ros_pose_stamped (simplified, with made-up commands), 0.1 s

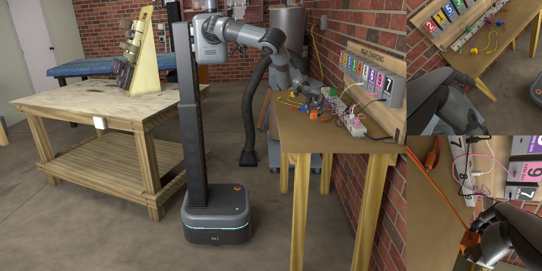R 537 -292 951, -19 -74 -64, 97 -26 1, 25, tips 16 26 123, 25 67 125, 6 68 125, -14 43 57. L 181 521 1111, -21 -4 -98, -92 34 18, 71, tips 17 13 122, 29 -104 124, 6 -44 75, -13 -40 67. Base. Camera 194 -1668 1438, -13 91 -39, 99 11 -8
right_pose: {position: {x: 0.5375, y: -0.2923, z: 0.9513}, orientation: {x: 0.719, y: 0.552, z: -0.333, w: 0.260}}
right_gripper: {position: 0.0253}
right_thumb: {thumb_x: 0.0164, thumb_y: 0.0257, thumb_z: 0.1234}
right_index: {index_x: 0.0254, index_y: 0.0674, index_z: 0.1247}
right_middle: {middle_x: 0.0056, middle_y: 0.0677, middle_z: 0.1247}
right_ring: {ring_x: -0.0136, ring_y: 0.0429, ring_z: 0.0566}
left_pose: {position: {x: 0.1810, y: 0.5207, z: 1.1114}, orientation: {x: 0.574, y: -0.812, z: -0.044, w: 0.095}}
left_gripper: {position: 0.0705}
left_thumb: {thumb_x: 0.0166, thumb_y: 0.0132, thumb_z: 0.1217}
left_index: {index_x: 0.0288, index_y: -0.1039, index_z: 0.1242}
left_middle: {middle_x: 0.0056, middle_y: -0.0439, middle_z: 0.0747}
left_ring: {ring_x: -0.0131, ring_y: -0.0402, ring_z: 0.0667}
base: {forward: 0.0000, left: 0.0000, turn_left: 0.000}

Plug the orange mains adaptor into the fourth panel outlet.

right_pose: {position: {x: 0.5272, y: -0.3131, z: 0.9783}, orientation: {x: 0.724, y: 0.545, z: -0.335, w: 0.257}}
right_gripper: {position: 0.0106}
right_thumb: {thumb_x: 0.0205, thumb_y: 0.0575, thumb_z: 0.1114}
right_index: {index_x: 0.0244, index_y: 0.0506, index_z: 0.1195}
right_middle: {middle_x: 0.0056, middle_y: 0.0516, middle_z: 0.1185}
right_ring: {ring_x: -0.0134, ring_y: 0.0430, ring_z: 0.0566}
left_pose: {position: {x: 0.1810, y: 0.5209, z: 1.1114}, orientation: {x: 0.574, y: -0.812, z: -0.044, w: 0.095}}
left_thumb: {thumb_x: 0.0167, thumb_y: 0.0129, thumb_z: 0.1222}
left_index: {index_x: 0.0288, index_y: -0.1058, index_z: 0.1242}
left_middle: {middle_x: 0.0056, middle_y: -0.0434, middle_z: 0.0748}
left_ring: {ring_x: -0.0131, ring_y: -0.0402, ring_z: 0.0668}
